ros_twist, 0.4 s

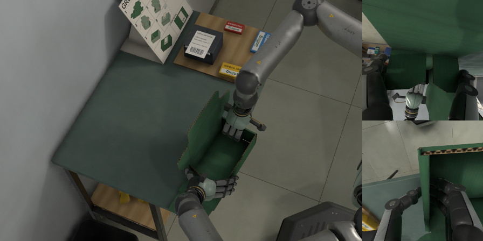R 525 -107 830, 9 -2 -100, 14 99 -1, 4, tips 0 -6 141, 23 16 145, 0 16 144, -23 15 145. L 538 93 837, -1 -76 -65, 100 -1 -1, 126, tips 0 86 139, 23 -78 144, 0 -80 143, -23 -80 143. Base. Camera 284 731 2371, 24 -45 -86, -92 -40 -5

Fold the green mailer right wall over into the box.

right_twist: {linear: {x: -0.001, y: -0.003, z: 0.015}, angular: {x: 0.46, y: -0.06, z: 0.01}}
right_gripper: {position: 0.000}
right_thumb: {thumb_x: 0.000, thumb_y: 0.003, thumb_z: 0.000}
right_index: {index_x: 0.000, index_y: -0.003, index_z: -0.001}
right_middle: {middle_x: 0.000, middle_y: -0.004, middle_z: -0.001}
right_ring: {ring_x: 0.000, ring_y: -0.004, ring_z: 0.000}
left_twist: {linear: {x: 0.000, y: -0.001, z: 0.000}, angular: {x: 0.00, y: 0.00, z: 0.00}}
left_gripper: {position: 0.126}
left_thumb: {thumb_x: 0.000, thumb_y: 0.000, thumb_z: 0.000}
left_index: {index_x: 0.000, index_y: 0.000, index_z: 0.000}
left_middle: {middle_x: 0.000, middle_y: 0.000, middle_z: 0.000}
left_ring: {ring_x: 0.000, ring_y: 0.000, ring_z: 0.000}
cmd_vel: {linear: {x: 0.000, y: 0.000}, angular: {z: 0.000}}
